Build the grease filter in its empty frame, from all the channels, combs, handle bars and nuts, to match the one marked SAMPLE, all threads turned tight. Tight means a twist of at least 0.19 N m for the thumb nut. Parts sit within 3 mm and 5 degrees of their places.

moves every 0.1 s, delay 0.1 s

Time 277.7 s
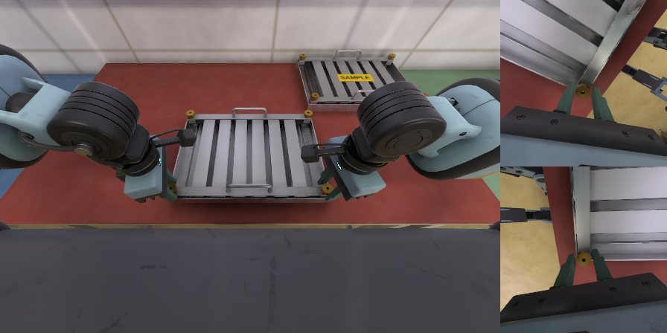C560 R549593286500600498460502592031e624553276 L457593287500600499545499411031e383519276 E500560

R500500500501444500500e498496503 L500500500500445500500
R500500500501444501500 L500500500500445501500
R501500501501445501500 L500500500500445501500
R501500500501445501500 L500500500500445500500e501496499
R500500500501444501500 L500500500500444500500
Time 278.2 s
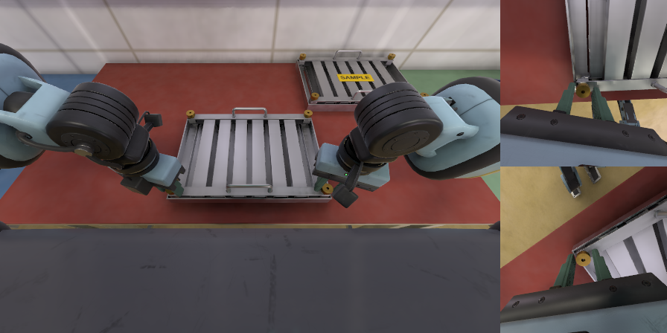C560 R549593287502600499403502523031e623552277 L457593286500600500598500482031e383517276 E500560

R500500500501445500500 L500500500500444500500
R500500500501445500500e500496501 L500500501500445501500e502496502
R500500501501445501500 L500500501500445501500
R500500501500445501500 L500500500500444500500e503494500
R500500500500448501500 L500500499500448500500
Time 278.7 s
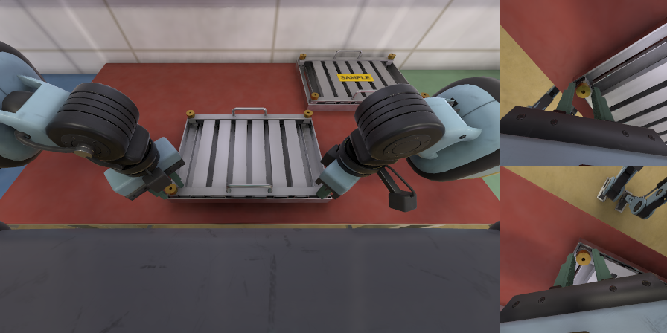C560 R549593287502600502430502428031e624551277 L457593287500600501566499575031e384515276 E500560

R499500500501467501500 L500500500500468500500
R500500500501488500500 L500500500500488500500
R500500500
R500500500500500500484 L500500500500500500484
hold
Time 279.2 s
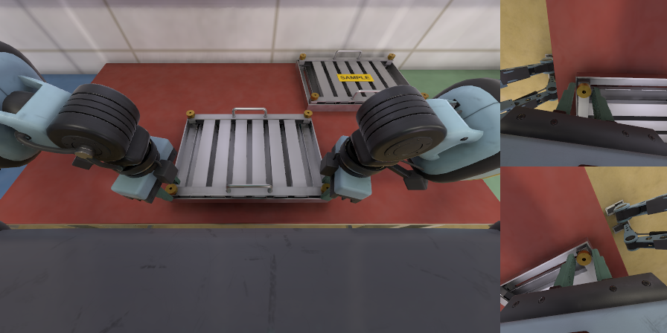C560 R549593287501600502474503404031e624551277 L457593287500600501521499598031e384514276 E500560

hold
hold
hold
hold
R500500500499523500500 L500500500499524500500
R500500500499546499500 L500500500499547500500e499502500
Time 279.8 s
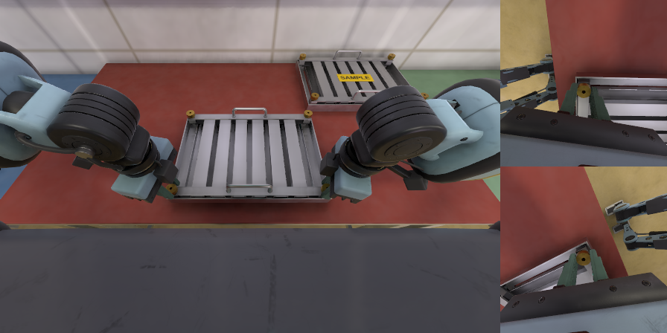C560 R549593287501600502470503405024e624551277 L457593287500600501525499597023e384514276 E500560

R500500500499555499500 L500500500500555500500
R500500500499555499500 L500500500500555500500e499502500
R500500500499556499500e500499501 L501500500500555499500
R500500499499556499500 L501500500500555499500
R500500499499555499500 L501500500500556499500e499503500
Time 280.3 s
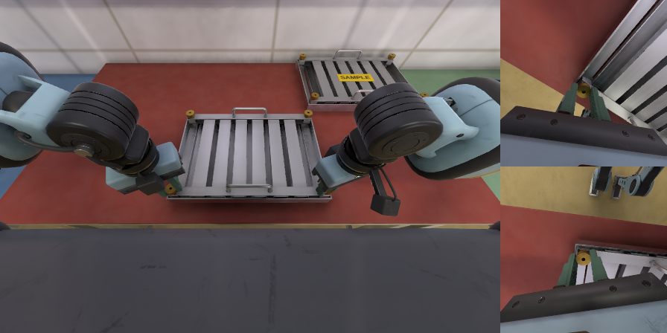C560 R549593287502600500403502476024e623552277 L457593287500600500595500530023e384516276 E500560

R500500499499555499500 L501500500500556499500
R500500499499555499500 L501500500500555499500
R499500499499555499500 L501500500500555499500e498503500
R499500499498555499500 L502500500500556498500
R499500499498555499500e500499500 L502500500499556498500e499502500
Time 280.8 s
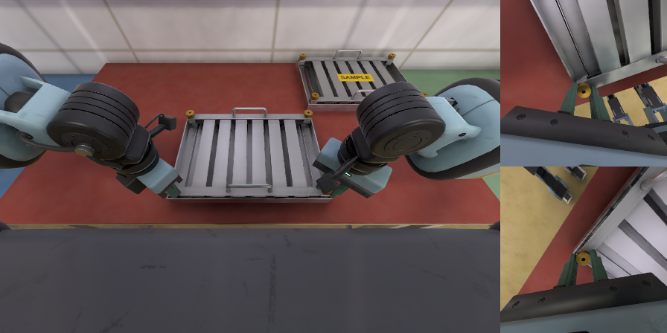C560 R549593287501600499429501571024e624552276 L457593287499600500574500433023e383518276 E500560

R499500499498556499500 L502500500499556499500
R499500500498556499500 L502500500499555499500e499502501
R498500500498555500500 L502500499499555499500
R498500500499555500500 L502500499499556499500e499503501
R498500500499555500500 L502500499499556499500
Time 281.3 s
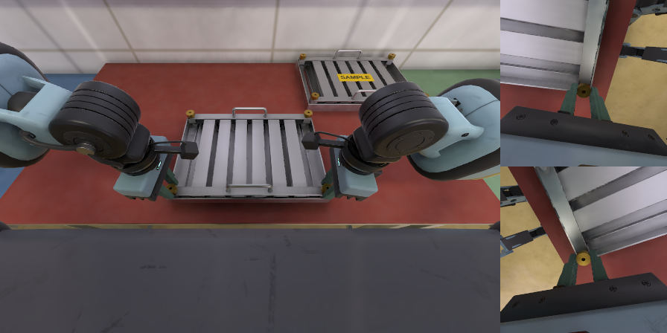C560 R549593286499600499525501597024e625553276 L457592287499600499480499402023e383519277 E500560

R498500500499555500500e501499499 L502500499499556499500e500502500
R498500501499556500500 L502500499499556499500
R498500501499556500500 L501500499499556499500e500500500
R498500501499555501500 L501500499499555499500
R499500501500555501500 L501500499499555499500
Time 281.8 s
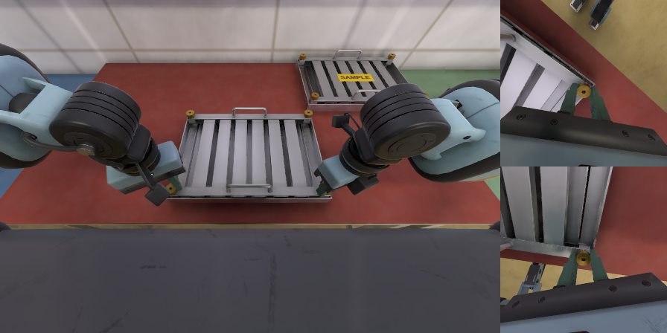C560 R549593286499600500596501528024e625553275 L457593287499600500405499467023e383520277 E500560

R499500501500555500500 L501500499499556499500e499503500
R499500501499555500500 L501500499499556499500
R499500501499556500500 L501500499500555500500e501501501
R499500501499556500500 L500500499500555500500
R500500501500555499500 L500500499500556499500e500502499
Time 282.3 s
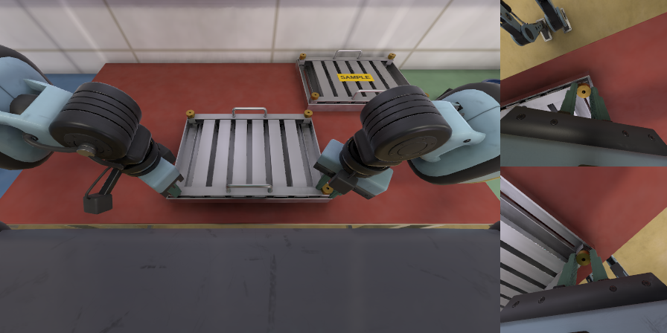C560 R549593286499600502573502432024e624554275 L457593287499600501423499564023e383522277 E500560

R500500501500551499510 L500500499500552499510
R500500501500533499508 L500500499500533500508
L500500500500512500500
hold
R500500500500496500500 L500500500500496500500
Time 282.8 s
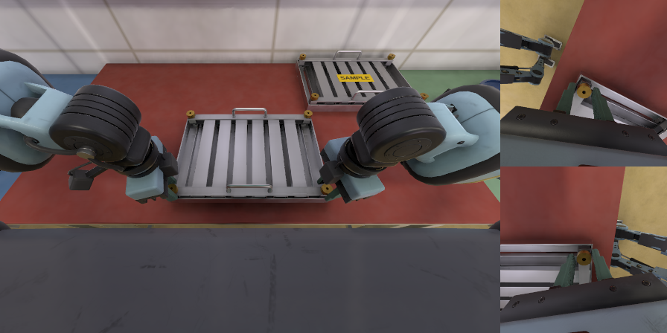C560 R549594287500600503522503403032e623556276 L457593287499600501474499597031e382523277 E500560

R500500500500477501500e503496499 L500500500500477500500e502497502
R500500500500456501500 L500500500500456500500
R500499500501447501500 L500500500500446500500e502496500
R499500500501445501500 L500500500499445500500
R500500500501444501500 L500500500499445500500
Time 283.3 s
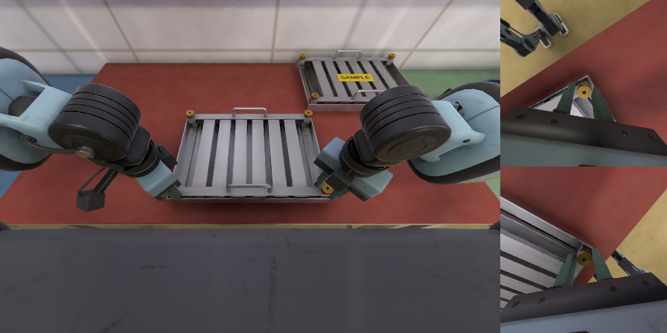C560 R548593287498600502576503435032e624554275 L457593287499600501421499562031e382521277 E500560

R500500500501445500500e502496499 L500500500500444501500e501498500
R500500499501445500500 L500500500500444501500
R500500499501445501500 L500500500500445500500e501495499
R500500500500445501500 L500500500500445500500
R500500500501444500500 L500499500500445500500
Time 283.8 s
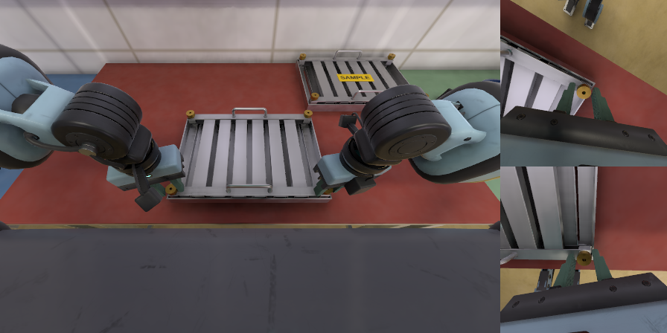C560 R549593286497600500595503532032e625553275 L457593287499600499407499464031e383521277 E500560

R500500500501444500500 L500500499500444500500e500499499
R500500499501445501500 L500500500500444500500
R500500500501445501500e500496501 L500500500500445501500e501496500
R500500500501445501500 L500500500500445501500
R500500500501445500500 L500500500500445500500e499496498
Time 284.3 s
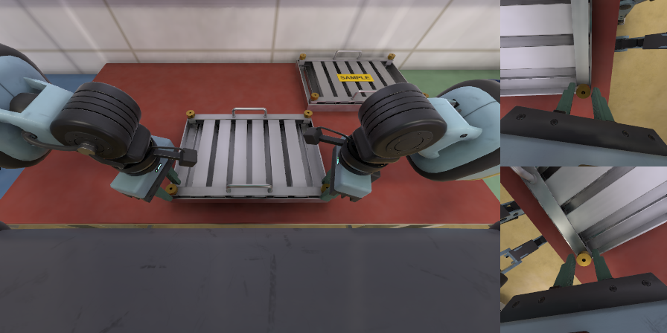C560 R548594287499600498511502599032e625553276 L457593287500600499494499400031e383519277 E500560

R500500500501444500500 L500500500500445500500
R500500500500444501500 L500500500500445500500
R501500500500445501500 L501500500500445500500e502498500
R501500500501445501500 L501500500500444500500
R500500500502444501500e499496502 L500500500500444501500e501495501
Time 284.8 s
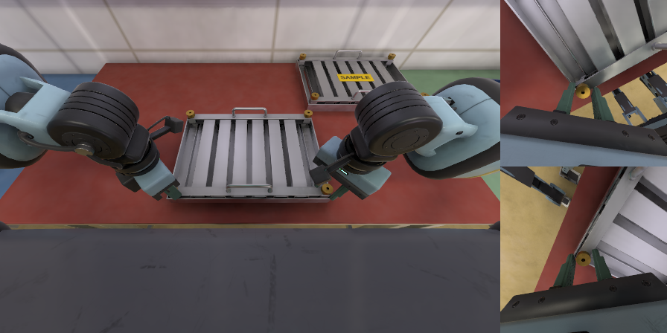C560 R549593286501600498427502568032e624553276 L458593287501600500576499435031e383518276 E500560

R500500500501445501500 L499500500500445501500
R500500500501445500500 L500500500500445500500e500496499
R500500500501445501500 L500500500500444500500
R500500501501445501500 L500500500500444500500e503496500
R501500501501445501500 L500500500500445500500
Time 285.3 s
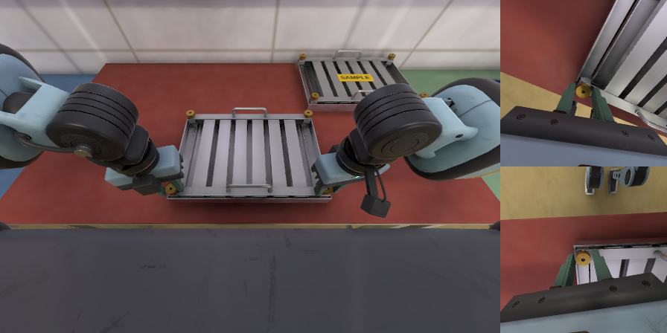C560 R549593287502600500404502472032e623552277 L457593287501600500594499533031e383517276 E500560

R500500500501444501500e501496500 L500500500500445500500e502495501
R500500500501444501500 L500500500500445501500
R500500500501448501500 L500500500499448501500
R500500500500468500500 L500500500499467500500e501497500
R500500500500489500500
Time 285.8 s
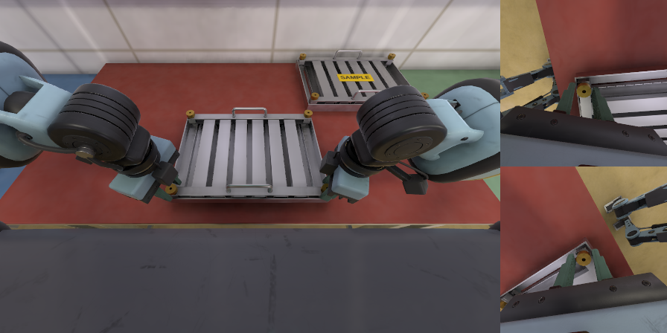C560 R549593287501600502470502405032e624551277 L457593287500600501526500597031e384515276 E500560

hold
R500500500500500500484 L500500500500500500484
hold
hold
hold
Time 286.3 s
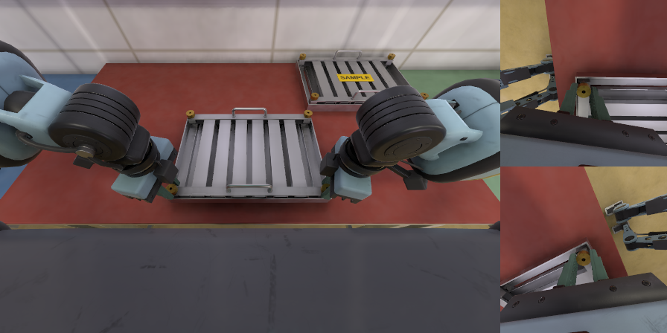C560 R549593287501600502474502404024e624551277 L457593287500600501522499598024e384514276 E500560

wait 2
R500500501500523500500 L500500500500523500500
R500500500500546499500 L500500500500546500500
R500500500499555499500 L500500500500555500500e498503500
R500500500499556499500 L500500500500555499500
R500500500499555499500e499499501 L500500500500555499500e499502499
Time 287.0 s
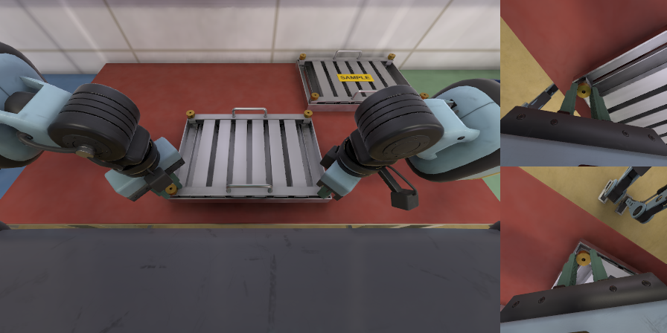C560 R549593287502600501421502439024e624552277 L457593287500600500576500565024e384516276 E500560

R500500500499555499500 L501500500500556499500
R500500500499556499500 L501500500500556499500
R500500500499556499500 L501500500500555499500e499503500
R499500500499555499500 L501500500500555499500
R499500500499555499500 L501500500500556499500e500502500
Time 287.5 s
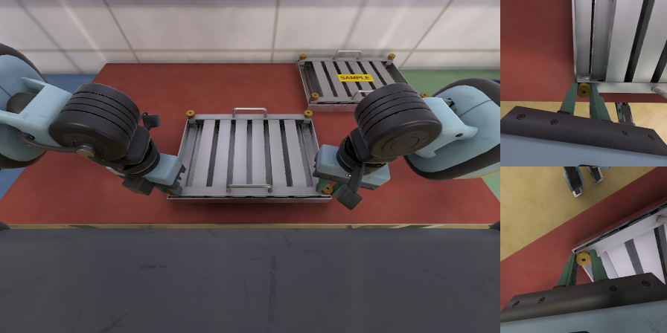C560 R549594287501600499407502536024e624552277 L457593287500600500595500468024e383517276 E500560

R499500500499555499500 L502500500500556498500
R499500500499555499500e501498500 L502500500499555498500e499503500
R499500500498556499500 L502500500499555499500
R499500500498556499500 L502500500499556499500e499502501
R499500500498555499500 L502500499499556498500
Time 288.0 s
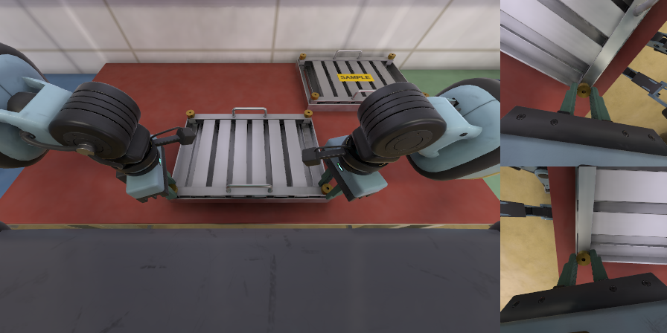C560 R549593286500600498484502599024e625552276 L457593287499600499521500402024e383518277 E500560

R499500500499555500500 L502500499499555498500e499503500
R499500500499556500500 L502500499499555499500
R499500500499556500500 L502500499499556499500e500501501
R499500500498556500500 L502500499499556499500
R500500499498556500500 L501500499500556499500
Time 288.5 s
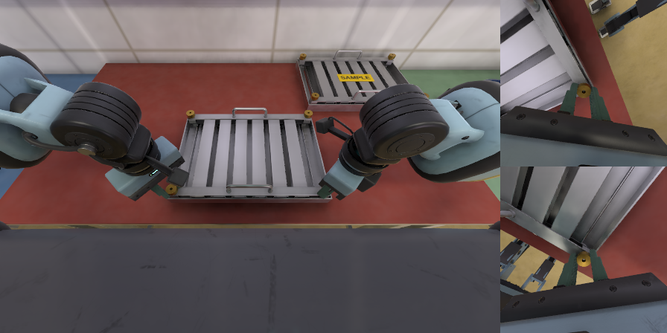C560 R549593287498600500576501565024e625553275 L457593287499600499427499432024e383520277 E500560

R500500499498556500500 L500500499500556500500e501501501
R499500499499556500500 L500500501500556500500
R499500500499556500500e500499500 L500500501500556500500e501501500
R499500500499556500500 L501500501500556499500
R499500500499556501500 L501500500500556500500e500501501
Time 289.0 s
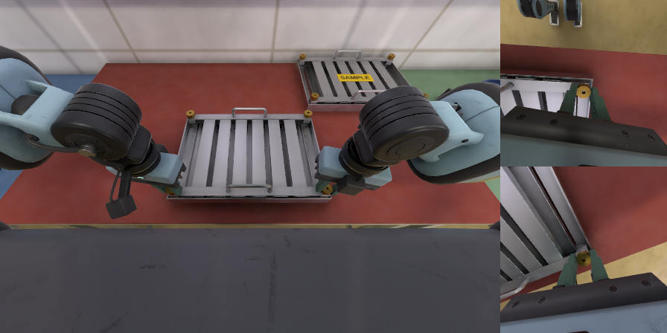C560 R549594287499600502595501468024e625554275 L457593287499600500404499527024e383521277 E500560

R499500500499556501500 L501500500500556500500
R499500500500557500500 L501500499500557500500e498502500
R499500501500553500510 L500501499500553499510
R499500501500533500507 L501501499500534499507
R500501500500512500500
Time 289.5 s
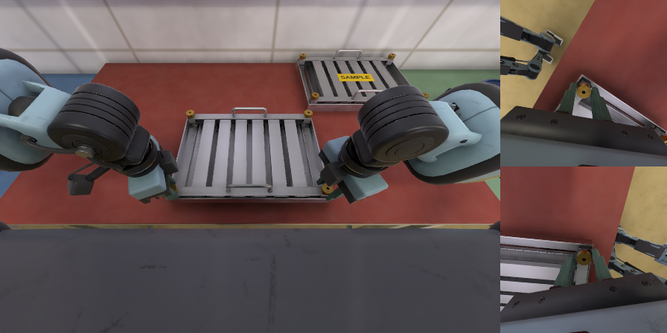C560 R549593287500600502527502404035e624555276 L457593287500600501469499595033e382523277 E500560

L500500500500502501500
hold
L500500500500500500500
hold
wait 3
R500495500 L500495500e501494499
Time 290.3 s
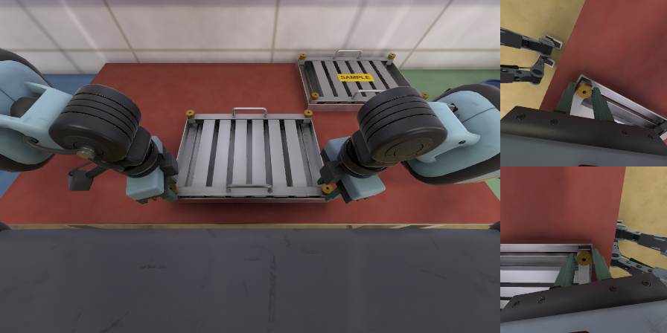C560 R549594287500600503523502403031e623555276 L457593286499600501473499596032e382523277 E500560

R500487500 L500488501e499490497
R503478504500499500500e501480503 L498480505500498500500
R507471510500496500500e507471500 L494475511500495500500
R513474514500491500500e510476494 L489478514500490500500
R520488513499486500500e515490486 L483490512500486500500
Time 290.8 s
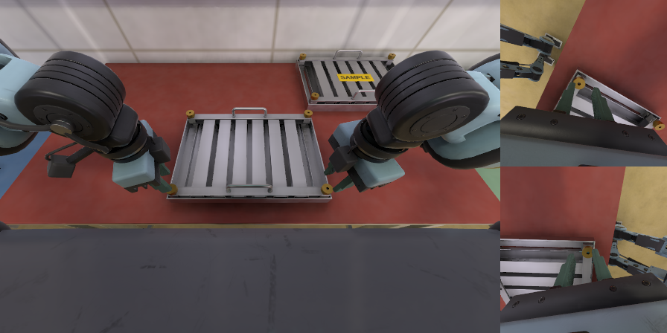C560 R551583290500600503527503404031e625548277 L456584290500600501468499595032e381519275 E500560

R526498510499484500500 L479498508500484500500
R528501506500483500500 L477500504500483500500
R528500501501483499500 L476500502500483500500
R528500498500483499500 L476500500500484500500
R529500498500483500500 L476500500500484500500
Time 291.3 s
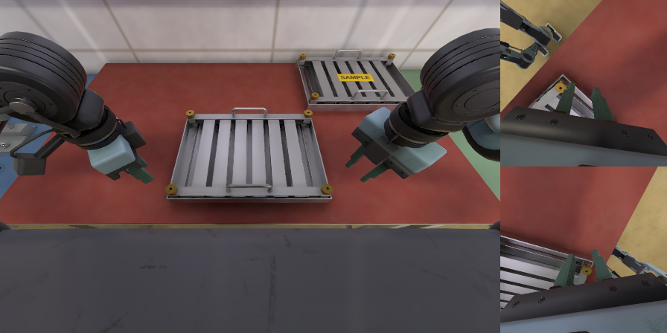C560 R565582293501600502555501416031e634545266 L444582293500600500441500581032e373521265 E500560

R529501498500483500500 L476500500500483500500
R528503497500484499500 L476502500500484500500
R527505497500485499500 L478505499500485501500e488505480
R521509498500488499500 L482509499500488501500
R512513499500493500500 L490512500500493500500
